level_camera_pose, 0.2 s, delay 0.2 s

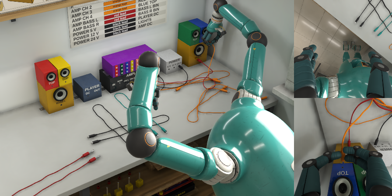R 356 1089 2134, -11 98 14, -83 -1 -56, 4, tips 0 -12 130, 12 8 131, -12 10 131. L 19 974 1315, 0 100 0, 40 0 92, 126, tips 0 75 145, 12 -74 147, -12 -74 147. Base. Camera 1231, 1 56 83, 100 -2 0
R589772783489598514417499444004t500500500i500500500m500500500 L505743579500600500540500592126t500500500i500500500m500500500 B500500500

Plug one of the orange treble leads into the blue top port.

R588772785489598514417499444000t500511493i500492495m500490494
